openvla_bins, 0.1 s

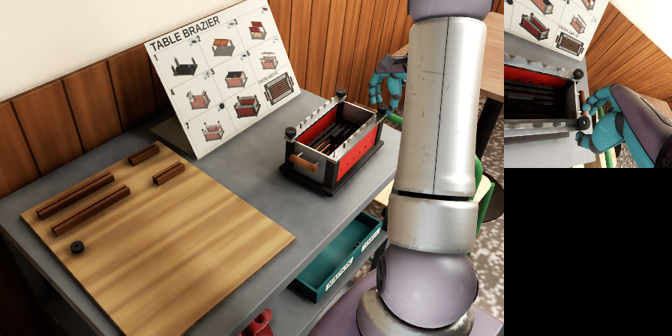R 312 -151 1101, 0 76 65, -36 -61 70, 38, tips 15 20 124, 24 73 125, 6 73 125, -10 40 65, -21 39 59. Base. Camera 738, 0 -76 -65

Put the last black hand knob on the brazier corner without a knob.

114 130 121 128 126 128 102 128 128 128 128 128 128 128 128 128 128 128 128 128 128 128 128 128 128
